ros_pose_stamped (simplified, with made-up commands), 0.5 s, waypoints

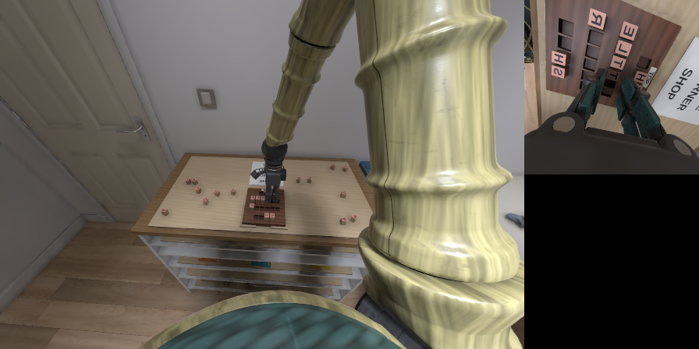R 578 -258 71, -1 0 -100, 91 -42 -1, 30. Head -22 41. Camera 130 -32 621, 70 -28 -66, -37 -93 0
pose: {position: {x: 0.5785, y: -0.2581, z: 0.0708}, orientation: {x: -0.842, y: -0.540, z: 0.003, w: 0.004}}
gripper: {position: 0.0300}
head: {pan: -0.384, tilt: 0.718}

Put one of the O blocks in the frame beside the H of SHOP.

pose: {position: {x: 0.5577, y: -0.3488, z: 0.0904}, orientation: {x: -0.719, y: -0.695, z: 0.002, w: 0.003}}
head: {pan: -0.381, tilt: 0.718}
